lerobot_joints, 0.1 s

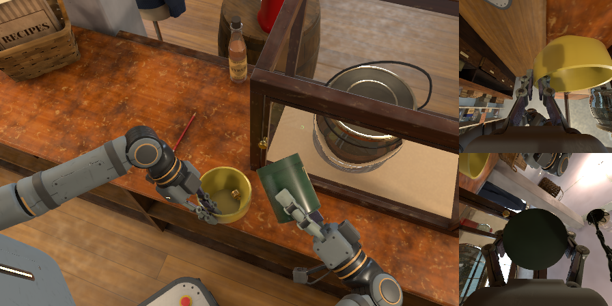R joints 20 -5 52 96 -97 -48, 470 50 246, -11 97 22, -48 -24 84, 82. L joints -26 15 115 46 -72 -58, 344 141 106, 22 -55 -81, 87 49 -9, 8. Torso joints 846. Camera 276 -101 878, 21 40 -89, 83 -56 -5
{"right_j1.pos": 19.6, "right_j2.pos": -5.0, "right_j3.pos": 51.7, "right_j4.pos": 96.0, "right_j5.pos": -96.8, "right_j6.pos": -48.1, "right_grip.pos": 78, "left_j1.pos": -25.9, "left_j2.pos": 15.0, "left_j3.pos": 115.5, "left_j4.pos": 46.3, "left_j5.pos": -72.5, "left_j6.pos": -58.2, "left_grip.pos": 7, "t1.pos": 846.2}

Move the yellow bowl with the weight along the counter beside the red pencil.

{"right_j1.pos": 19.8, "right_j2.pos": -4.9, "right_j3.pos": 51.4, "right_j4.pos": 96.0, "right_j5.pos": -96.8, "right_j6.pos": -48.2, "right_grip.pos": 69, "left_j1.pos": -28.0, "left_j2.pos": 30.4, "left_j3.pos": 113.3, "left_j4.pos": 54.2, "left_j5.pos": -60.6, "left_j6.pos": -46.4, "left_grip.pos": 0, "t1.pos": 846.5}
